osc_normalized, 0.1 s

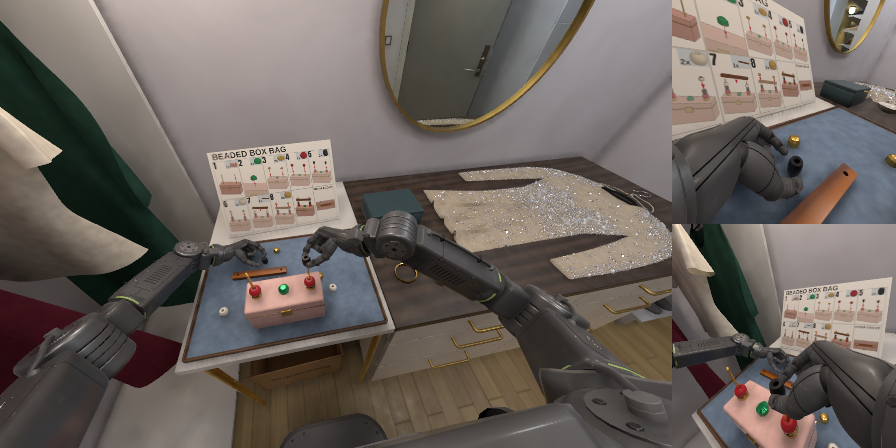R 436 -5 1060, -22 75 -63, 96 27 -2, 8, tips 13 25 104, 13 52 105, 6 38 53, -9 35 47, -18 36 43. L 608 151 868, -26 -73 -63, -94 34 0, 21, tips 13 -16 104, 13 -62 105, 6 -37 63, -8 -34 56, -18 -33 51. Base. Camera 135 -14 1463, 70 -12 -71, -17 -98 0

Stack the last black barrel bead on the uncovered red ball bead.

[0.002, 0.001, -0.032, 0.000, 0.000, 0.000, 1.00, 0.000, 0.000, 0.000, 0.000, 0.000, 0.000, 0.000, 0.000, 0.000, 0.000, 0.000, 0.000, 0.000, 0.000, 0.000, 0.000, -0.005, -0.007, 0.000, 0.000, 0.000, 0.67, 0.000, -0.009, 0.000, 0.000, 0.008, 0.000, 0.000, 0.000, 0.000, 0.000, 0.000, 0.000, 0.000, 0.000, 0.000, 0.000, 0.000, 0.000]
